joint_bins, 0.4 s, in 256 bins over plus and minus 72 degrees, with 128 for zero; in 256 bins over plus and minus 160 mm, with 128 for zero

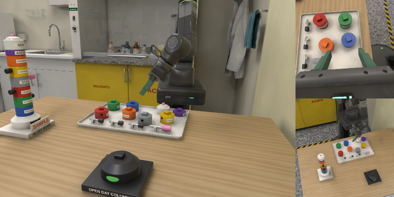R joints 1 35 121 -54 44 144, 399 -169 109, -9 -57 -82, -99 15 0, 70. Torso joints 480. Base. Camera 1275 -80 331, -95 -8 -28, -9 100 1

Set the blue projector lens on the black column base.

144 138 129 115 122 140 162 128 128 128 128
